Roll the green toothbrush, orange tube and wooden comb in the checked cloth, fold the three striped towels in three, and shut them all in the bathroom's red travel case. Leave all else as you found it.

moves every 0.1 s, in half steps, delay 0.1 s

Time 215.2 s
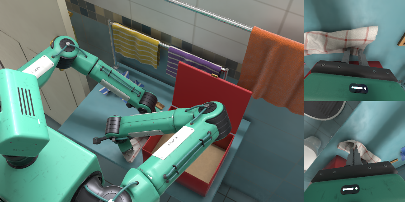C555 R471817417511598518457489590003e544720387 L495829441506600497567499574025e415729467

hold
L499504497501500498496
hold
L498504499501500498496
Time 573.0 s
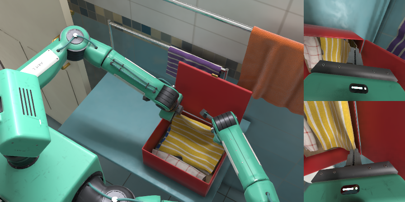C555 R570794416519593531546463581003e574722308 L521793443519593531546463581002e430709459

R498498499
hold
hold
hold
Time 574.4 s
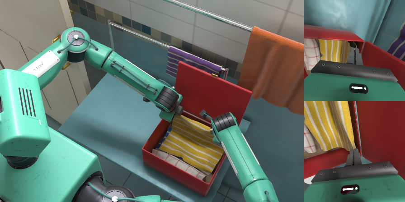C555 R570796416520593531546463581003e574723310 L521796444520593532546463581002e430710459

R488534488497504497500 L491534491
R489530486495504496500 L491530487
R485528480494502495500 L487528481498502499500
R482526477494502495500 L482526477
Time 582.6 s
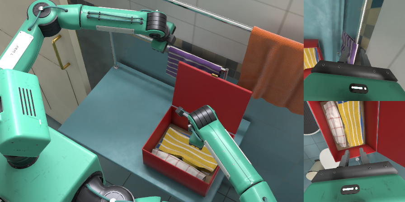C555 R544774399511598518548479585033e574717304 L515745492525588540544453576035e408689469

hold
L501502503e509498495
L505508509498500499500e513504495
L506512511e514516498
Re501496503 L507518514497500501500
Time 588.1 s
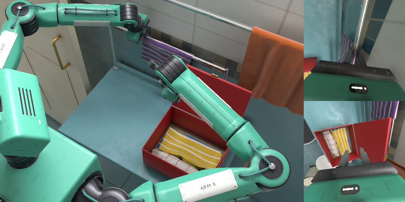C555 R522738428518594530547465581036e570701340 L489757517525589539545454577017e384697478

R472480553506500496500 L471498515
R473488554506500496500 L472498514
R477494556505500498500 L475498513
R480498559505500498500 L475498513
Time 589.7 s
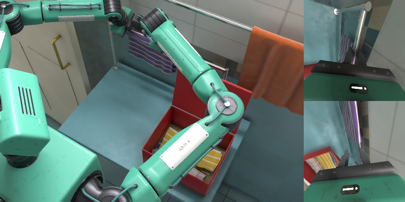C555 R514736482524589538545455577036e548699381 L474757525525589539544454577017e371697479

R517536534
R513528524
R510518516
R504508506
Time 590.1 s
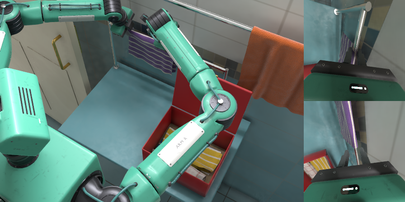C555 R518744490524589538545455577036e545703385 L474757526525589539544454577017e371697479

R500502500
hold
hold
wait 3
R500498496
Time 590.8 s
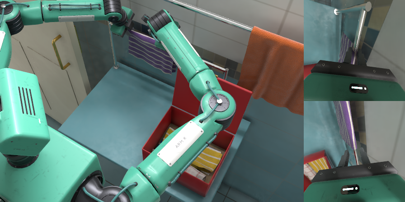C555 R519745492524589539545455577036e545704386 L474757526525589539544454577017e371697479

hold
hold
hold
R502504501
R505512502
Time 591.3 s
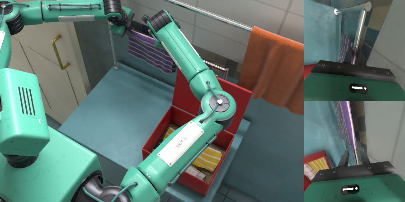C555 R519745491524589539545455577036e545704385 L474757525525589539544454577017e371697479

R506520505
R507526508
R508528510
R508528510501500498497
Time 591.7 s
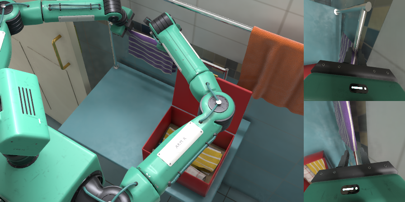C555 R521750493524589538545455577036e545706386 L474757526525589539544454577017e371697479

R507526510
R506520507
R505516504
R501510503
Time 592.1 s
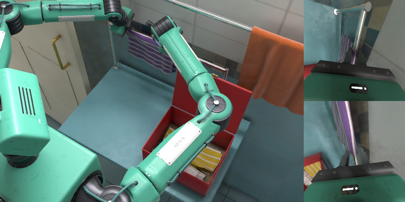C555 R522756496524589539544454577033e544709387 L474757526525589539544454577017e371697479

R500504500
hold
hold
hold
R499498497500500500497
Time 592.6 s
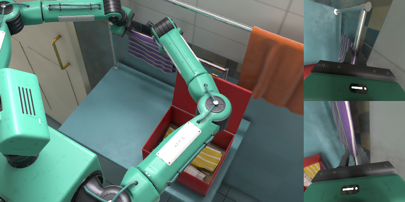C555 R523757496524589539544454577033e543710388 L474757526525589539544454577017e371697479

hold
R499498497500500500497
hold
hold
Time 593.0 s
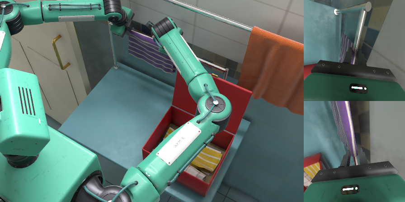C555 R523757496524589539544454577027e543710388 L474757526525589539544454577017e371697479

hold
R499498497500500500497
hold
R499498497500500500497
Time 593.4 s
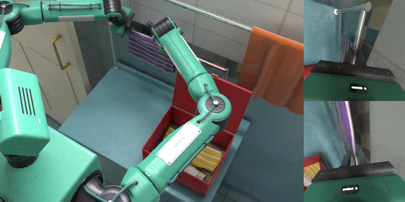C555 R523757496524589539544455577024e543710388 L474757526525589539544454577017e371697479

hold
R499498497500500500497
hold
R501496498500500500497
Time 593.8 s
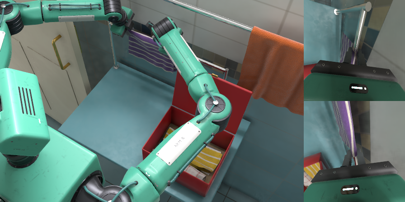C555 R522757496524589538544455577018e543710388 L474757526525589539544454577017e371697479

hold
hold
R499496497
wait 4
R500496500500500500508 L500498500500500500508
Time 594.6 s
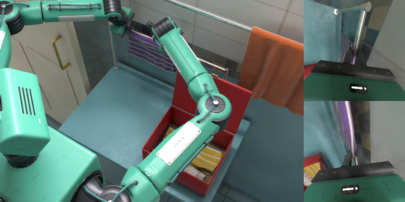C555 R522757496524589538544455577017e543710388 L474757526525589539544454577017e371697479

L499496502
R501494503 L501496503
L503494503
R500498500
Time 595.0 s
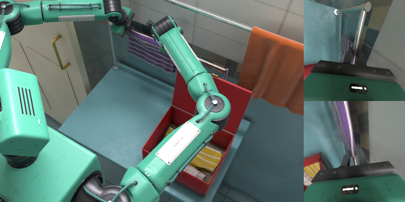C555 R523757497524589538544455577025e543710388 L474757526524589538545455577022e371697479

hold
R501498498 L501498498
hold
hold
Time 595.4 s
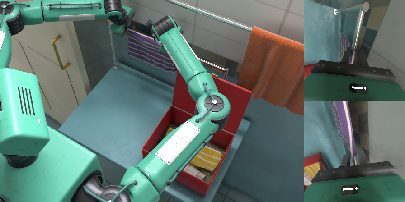C555 R523757497524589538544455578026e543710388 L474756526525589538544455577025e372697479

hold
hold
hold
hold
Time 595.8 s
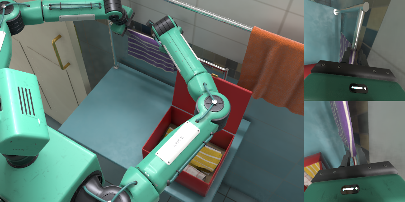C555 R523757497524589538544455578026e543710388 L474756526525589538544454577025e372697479

hold
hold
hold
hold
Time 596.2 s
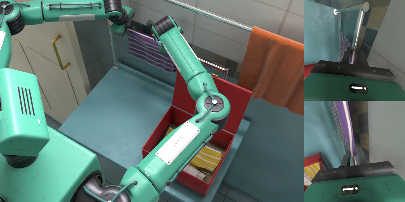C555 R523757497524589538544455578026e543710388 L474757526525589538544455577025e372697479

hold
hold
hold
R503498499
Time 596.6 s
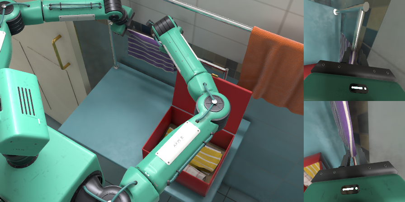C555 R523757497524589538544455578026e543710388 L474757526525589538544455577025e372697479

R502500501 L502500501
R504504502 L504504502
R505506502 L503506503
R505506502 L503506503
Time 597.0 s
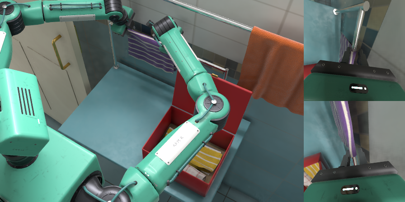C555 R523758497524589538544455578026e542710388 L474757527525589538544455577025e372697479

R503506503 L503506503
R503506503 L503506503
R503506503 L503506503
R505506502 L503506503
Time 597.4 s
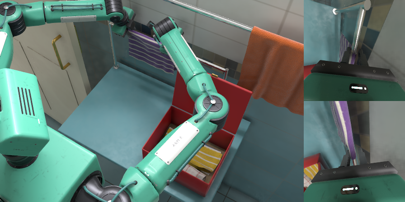C555 R523759498524589538544455578026e542711389 L475759528525589538544455577025e373698479

R505506502 L503506503
R505506502 L503506503
R503506503 L504506502
R503506503 L504506502
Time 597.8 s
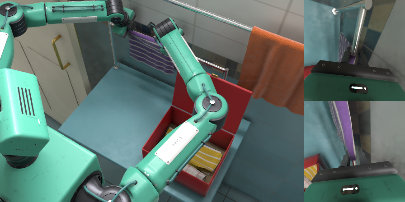C555 R524761499524589538544455578026e542712389 L475761528525589538544454577025e373700480

R505506502 L504506502
R505504502 L504504502
R504502502 L502502501
hold
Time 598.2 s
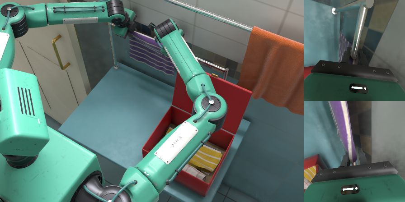C555 R524763499524589538544455578026e541713390 L476762529525589538544454577025e374700480

L500500500
hold
hold
hold
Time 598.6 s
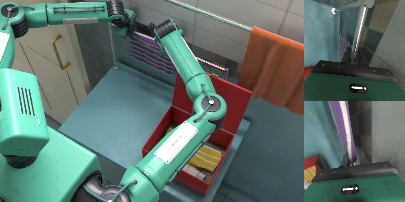C555 R524763500524589538544455578026e541713390 L476763529525589539544454577025e374701480

hold
hold
hold
hold
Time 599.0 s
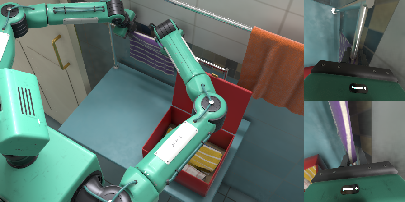C555 R524763500524589538544455578026e541713390 L476763529525589539544454577025e374701480

hold
hold
hold
hold
hold
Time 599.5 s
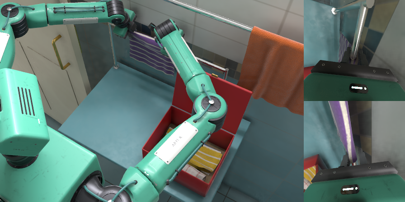C555 R524763500524589538544455578026e541713390 L476763529525589539544454577025e374701480

hold
hold
hold
R499502493 L498500495
R497504488 L494504489
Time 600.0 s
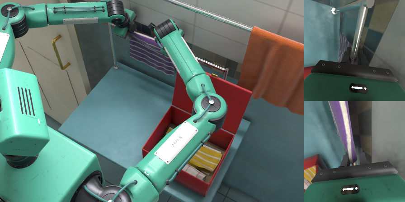C555 R524763499524589538544455578026e541713390 L476763529525589539544454577025e374701480

R494504489 L494504489
R497500492
R498498495 L498498495
hold
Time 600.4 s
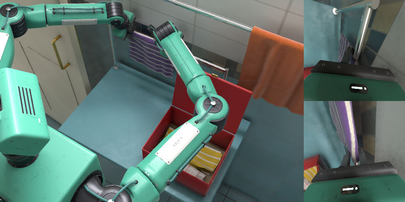C555 R524764498524589538544455577025e542714389 L475764528525589538544454577025e373701480

hold
hold
hold
L502496496
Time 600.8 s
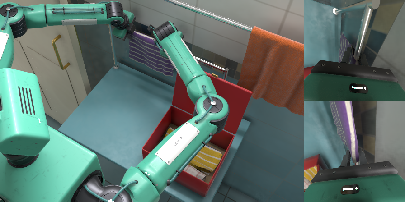C555 R524764498524589538544455578025e542714389 L475764528525589538544454577025e373701480

L502496495
hold
L500498496
hold
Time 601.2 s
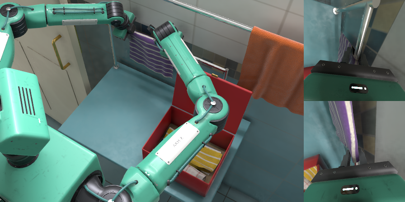C555 R524764498524589538544455578025e542714389 L475764527525589538544454577025e373701480

hold
hold
hold
hold
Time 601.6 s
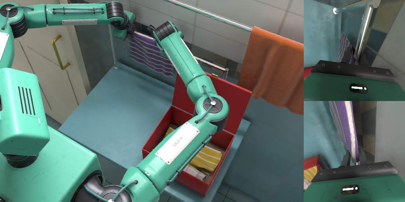C555 R524764498524589538544455578025e542714389 L475764527525589538544454577025e373701480

hold
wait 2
R498498495 L500498496
R497500492 L498498495
R499498493
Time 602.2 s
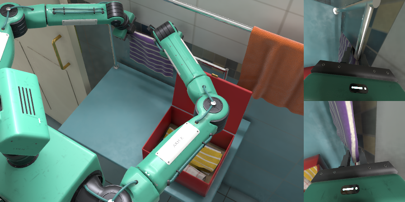C555 R524764498524589538544455577026e542714389 L475764527525589538544454577025e373701480

R497496492 L497496492
R495492491 L497492492
R495490491 L495490491
R495490491 L496488489
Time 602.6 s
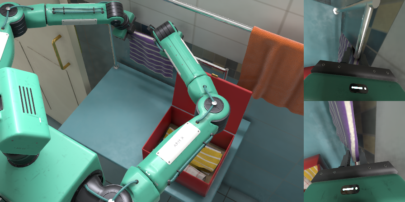C555 R523763498524589538544455577026e543713388 L475763527524589538544455577025e373701480

R495490491 L496488489
R493490490 L496490489
R493490490 L495490491
R493490490 L495490491
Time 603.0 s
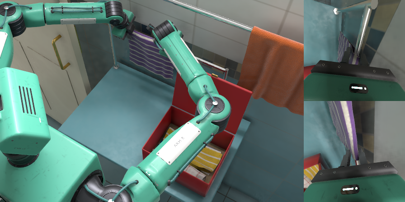C555 R523761497524589538545455577026e543712388 L475761526525589538544454577026e372700480

R494490489 L494488489
R494490489 L494488489
R493490490 L496490489
R493490490 L496490489
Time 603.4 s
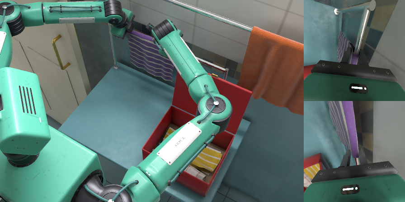C555 R523760496524589538545455577026e544711387 L474759525525589539544454577026e371699480

R494490489 L496490489e507492499
Le507494499
R497496492500498500497 L497496492500500500497
hold
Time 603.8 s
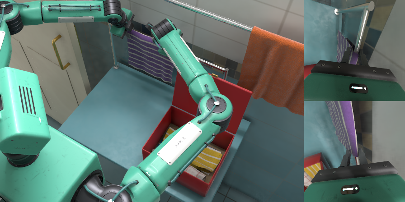C555 R522758495524589539544454577025e544711387 L474758525525589539544454577025e370697479

R496498494500500500497 L497498492499500502497
R498498495 L498498495
R498498495497500501497 L498498495499500502497
R499498497 L500496496
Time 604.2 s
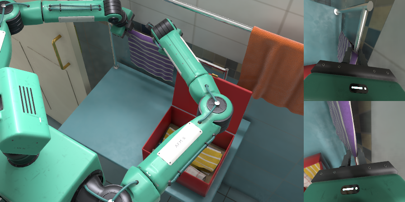C555 R522758496524589539544454577021e544710387 L474758525525589539544454577020e371697479

R497498497500500500497 L500496496498500499497
hold
R498500495500498500497 L498498495500500500497
hold
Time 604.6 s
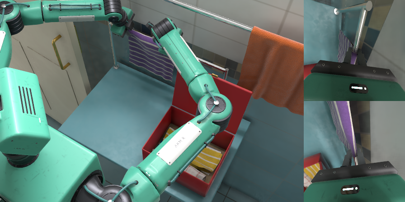C555 R523758496524589539544454577017e544710387 L474757526525589538544454577017e371697479

R498500495497500501500
hold
hold
hold
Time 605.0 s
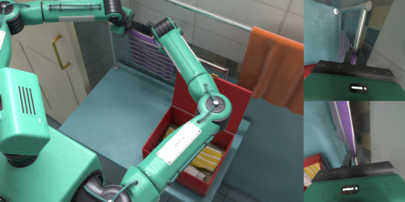C555 R523758496524589538545455577017e543710387 L474757526525589539544454577017e371697479

hold
hold
hold
hold
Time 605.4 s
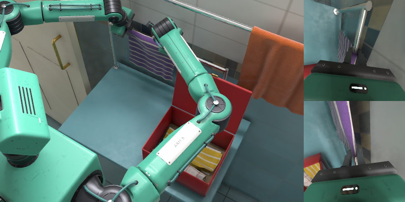C555 R523758496524589538545455577017e543710387 L474757526525589539544454577017e371697479

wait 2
R498496495500498500497 L498496495499500502497
R496494494 L498492495
R496492494500500500500 L497490492
R495488491 L497488492
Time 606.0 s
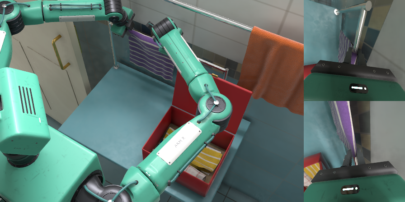C555 R523758496524589539544455577017e544710387 L474757526524589538545455577017e371697479

R495486491 L497486492
R495488491 L495486491
R497490492 L497488492
R497490492 L497488492
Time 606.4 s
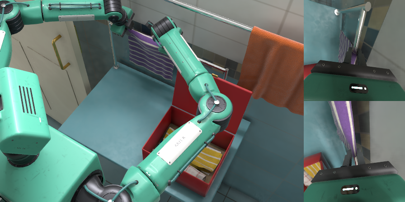C555 R522756496524589539544455577017e544710387 L474756525524589538545455577017e371696479

R497490492 L497488492
R497490492 L497488492
R497492492 L497488492
R496492494500500500497
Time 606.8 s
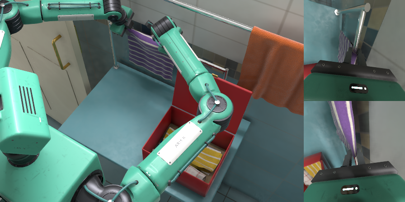C555 R522755495524589539544455577017e544709387 L473755525524589538545455577017e370696479

R498494495500500500497 L499490493
R498496495500500500497 L499492493
L499492493
R500496496500500500497 L499490493
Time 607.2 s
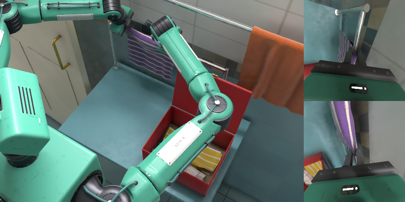C555 R521754495524589539544454577012e544709387 L473754524524589538545455577017e370696479

L497490492
R500498496500500500497 L497490492
R499494493 L497490492
R499494493 L499492493500500500497
